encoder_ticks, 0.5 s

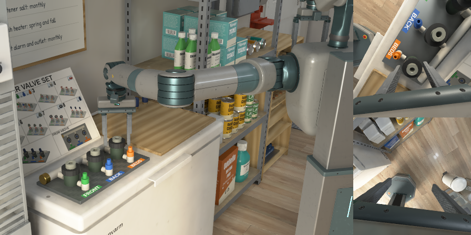R joints 112 35 -81 110 -65 103 -100, 504 -140 1162, 0 0 -100, 0 -100 0, 128. L joints 80 125 -88 107 94 -82 159, 166 744 925, 0 0 -100, 5 100 0, 70. Torso joints 676. Base. Camera -1382 915 1691, 89 -22 -40, -23 -97 4
3320,2442,1121,3299,1303,3217,905,128,2954,3467,1044,3268,3112,1118,3862,70,676,0,0,2048

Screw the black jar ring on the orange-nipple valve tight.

3320,2442,1121,3299,1303,3217,905,128,2949,3468,1046,3270,3113,1122,3927,56,676,0,0,2048
